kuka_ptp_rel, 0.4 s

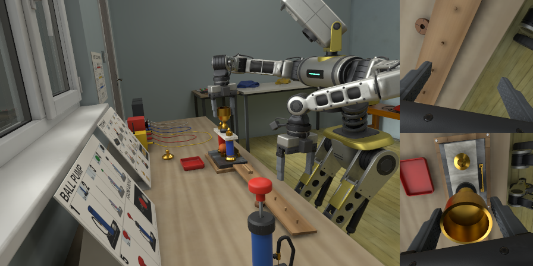R joints 100 32 -91 94 -80 94 144, 459 -115 221, -1 1 -100, -99 -14 0, 68. L joints 110 75 -123 123 -95 72 -30, 361 315 100, 7 -2 -100, -97 -23 -6, 97. Torso joints 335. Base. Camera 767 1084 463, -16 -95 -25, -98 18 -8

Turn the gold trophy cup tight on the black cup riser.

R: PTP_REL {A1 -1.81, A2 0.09, A3 2.47, A4 0.34, A5 -1.69, A6 1.62, A7 -45.60}
